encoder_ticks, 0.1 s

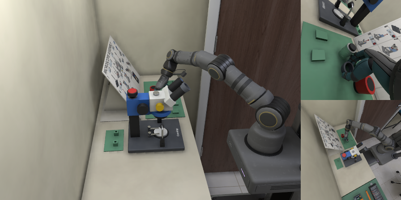R joints 42 58 -23 55 57 82 -111, 452 -355 841, 0 0 -100, 76 64 0, 31, tips 13 18 104, 20 62 105, 5 62 105. Torso joints 463. Base. Camera 559 763 1597, -4 -82 -57, -100 6 -2
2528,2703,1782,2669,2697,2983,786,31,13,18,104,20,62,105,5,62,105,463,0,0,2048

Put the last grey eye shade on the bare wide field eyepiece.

2529,2695,1782,2669,2696,2990,789,16,14,33,101,19,54,104,5,54,103,463,0,0,2048
